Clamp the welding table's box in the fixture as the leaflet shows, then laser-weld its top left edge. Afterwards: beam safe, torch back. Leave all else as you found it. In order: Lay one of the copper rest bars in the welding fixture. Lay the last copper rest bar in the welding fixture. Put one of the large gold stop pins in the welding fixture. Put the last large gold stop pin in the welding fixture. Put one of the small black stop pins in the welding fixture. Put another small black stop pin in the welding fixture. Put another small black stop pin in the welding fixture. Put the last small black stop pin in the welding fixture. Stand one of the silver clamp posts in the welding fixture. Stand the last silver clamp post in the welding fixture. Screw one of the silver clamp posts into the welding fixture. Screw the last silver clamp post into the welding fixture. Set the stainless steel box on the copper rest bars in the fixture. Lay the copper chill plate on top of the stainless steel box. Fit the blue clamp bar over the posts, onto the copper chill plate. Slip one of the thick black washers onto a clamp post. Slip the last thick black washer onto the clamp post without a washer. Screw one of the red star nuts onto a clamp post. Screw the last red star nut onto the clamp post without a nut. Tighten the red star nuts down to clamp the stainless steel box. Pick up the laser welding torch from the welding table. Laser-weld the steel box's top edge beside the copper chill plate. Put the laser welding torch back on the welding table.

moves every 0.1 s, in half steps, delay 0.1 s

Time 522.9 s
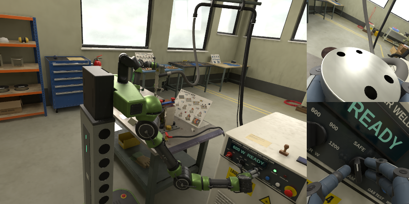C521 R680696493580500559542430443023t500479646i512520646m488519646e557690459 L526582695574528561567468433019t500530644i512497640m488490641e463651640

Rt500506500i500495500m500496500 L495496486
Rt500506500i500495500m500496500 L497496489
Rt500506500i500495500m500496500 L498496491
Rt500506500i500495500m500496500 L498496493
Rt500501499i500495500m500495500
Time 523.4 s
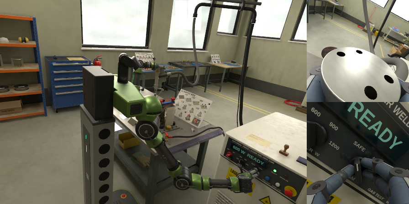C521 R680696493580500560542430443008t500488646i512513647m488513646e557690459 L526583695574528561567468433019t500530644i512497640m488490641e463652640

Rt500502499i500499500m500499500
Rt500514493i500491495m500491496 Li500511496
Rt500526486i500482491m500483492
Rt500532479i500476487m500476487 L498492493
Rt500531480
Rt500530481
hold
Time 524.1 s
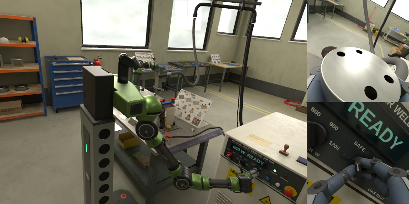C521 R681696493580500559542430443004t500490644i512511646m488511646e557690459 L526583695574528561567468433020t500530644i512497640m488490641e463652640

R497498495507500504500
R497498495517500513500 L496490491
R497498495529500522500 L499488489
R497498495538500528500 L499488487
R497498495544500532500 L499488487
R497498495545498532500 L499488489
